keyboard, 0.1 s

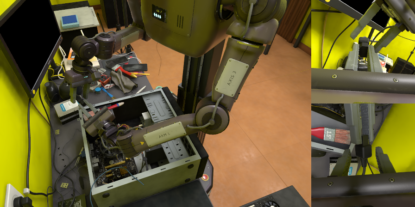R -300 609 625, -26 94 -20, -59 -32 -74, 46. L -279 624 600, -69 -23 68, 72 -30 63, 15. Base. Camera 901, 0 72 70, 100 0 0

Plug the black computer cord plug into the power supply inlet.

L> a1 w1 i7 e2 l6 x7
